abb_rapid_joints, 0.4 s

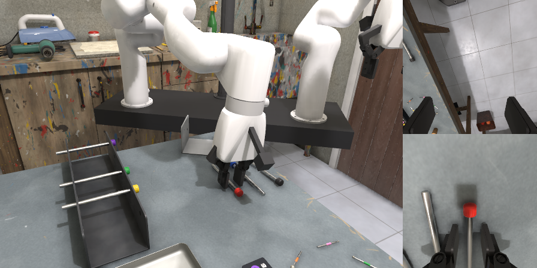R joints 26 57 29 65 -34 66 22, 571 110 29, 7 -10 -99, 59 -80 12, 31. L joints 63 -37 -59 124 -31 78 -140, 449 406 247, 0 0 -100, -40 92 0, 89. Camera 1121 154 389, -88 -18 -43, -21 98 1
T_ROB_R: MoveAbsJ [26.1,57.0,28.5,65.4,-33.6,66.0,21.9], vmax, fine, tool0;
T_ROB_R: g_MoveTo 30.6;
T_ROB_L: MoveAbsJ [62.7,-36.6,-59.3,124.4,-31.4,78.3,-140.1], vmax, fine, tool0;
T_ROB_L: g_MoveTo 89.0;

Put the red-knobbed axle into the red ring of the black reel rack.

T_ROB_R: MoveAbsJ [26.1,56.8,28.4,66.0,-33.8,65.6,22.2], vmax, fine, tool0;
T_ROB_R: g_MoveTo 0.0;
